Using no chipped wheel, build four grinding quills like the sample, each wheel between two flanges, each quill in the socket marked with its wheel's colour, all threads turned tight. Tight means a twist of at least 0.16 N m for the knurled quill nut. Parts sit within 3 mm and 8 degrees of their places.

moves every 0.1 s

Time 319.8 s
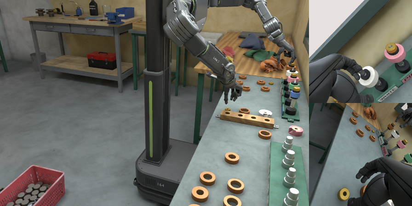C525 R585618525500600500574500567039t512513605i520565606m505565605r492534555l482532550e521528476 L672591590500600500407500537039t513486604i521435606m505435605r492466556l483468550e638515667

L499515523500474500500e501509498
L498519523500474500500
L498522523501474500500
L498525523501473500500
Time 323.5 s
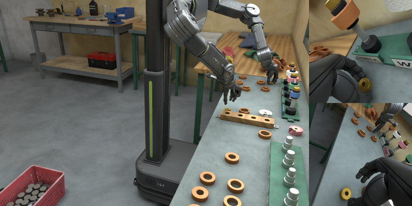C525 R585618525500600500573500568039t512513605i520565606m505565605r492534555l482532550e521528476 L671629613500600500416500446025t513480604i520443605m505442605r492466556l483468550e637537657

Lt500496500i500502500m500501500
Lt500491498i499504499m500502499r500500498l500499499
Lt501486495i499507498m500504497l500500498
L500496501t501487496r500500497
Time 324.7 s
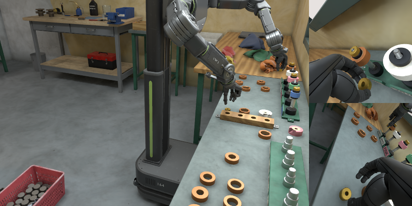C525 R585618525500600499574500568039t512513605i520565606m505565605r492534555l482532550e521528476 L676602602500600500416500445019t513476604i520445605m505445605r492467549l482467544e640519652

L518451453501490500500e493462444
L518462453500487500500e490475440
L516477459500487500500r500499499l500499499e489491445
L511488470500490499500e491503462
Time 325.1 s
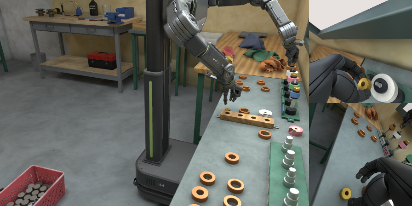C525 R585618525500600500573500568039t512513605i520565606m505565605r492534555l482532550e521528476 L682591588500600501424500435019t513476604i520445605m505445605r492466548l482466544e638509635

L506495483e495508477
Le497504490
L501499500499499500500r500499499l500499499
hold
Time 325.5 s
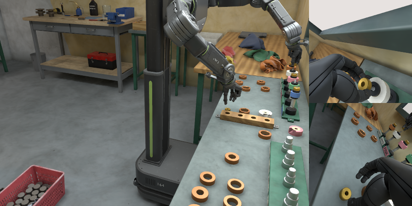C525 R585618525500600500573500568039t512513605i520565606m505565605r492534555l482532550e521528476 L683591585500600500426500432019t513476604i520445605m505445605r492465547l482465543e637510629

hold
hold
L499504501
L499509502
L499511502
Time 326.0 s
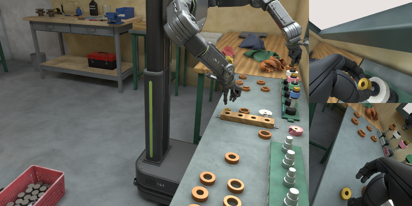C525 R585618525500600500573500568039t512513605i520565606m505565605r492534555l482532550e521528476 L683592585500600500426500432019t513476604i520445605m505445605r492465547l482465542e637511629

L500511502
L500511501
L499510501
L499507501500503500500
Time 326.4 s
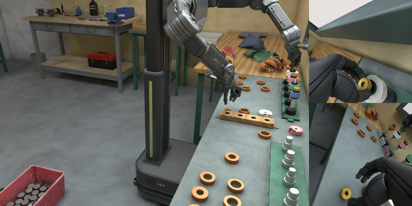C525 R585618525500600500573500568039t512513605i520565606m505565605r492534555l482532550e521528476 L683595584500600500426500432019t513476604i520445605m505445605r492465547l482465542e637514629

L499503501500507500500
L499502502500515500500
L499502502500524500500
L499502502500540500500e507494533
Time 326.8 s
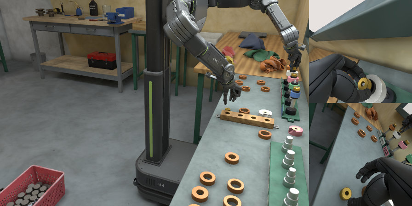C525 R585618525500600500573500568039t512513605i520565606m505565605r492534555l482532550e521528476 L683596585500600500418500442019t514476604i520445605m505445604r492465547l482465542e638513631

L499502501499555500500e510504552
L499501501499565500500e509509564
L499501502499570500500e506515566
L499501502500572499500
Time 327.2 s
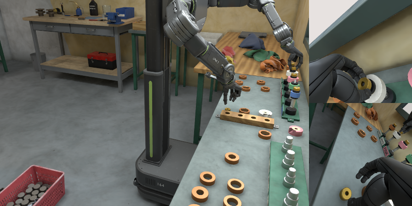C525 R585618525500600500573500568039t512513605i520565606m505565605r492534555l482532550e522528476 L683596584499600500400499501019t514476604i520445605m505445604r492465547l482465542e640514648

L498501502500571499500e499510548
Re501500500 L498501502499567499500e498506535
Re501500500 L498501503499561500500e498506524
L500501502498554499500
